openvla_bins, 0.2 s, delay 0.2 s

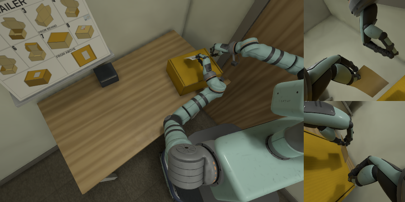R 348 -266 903, -13 19 97, -78 -62 2, 0, tips 12 34 104, 18 42 105, 3 42 105. L 256 -236 865, -37 -54 76, 16 76 62, 0, tips 14 -36 104, 20 -44 104, 3 -45 104. Base. Camera 897, 3 -42 -91

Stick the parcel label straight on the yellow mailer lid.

128 128 128 128 128 128 0 128 128 128 128 128 128 128 128 128 129 127 128 128 128 128 1 128 128 128 128 128 128 128 128 128 128 128 128
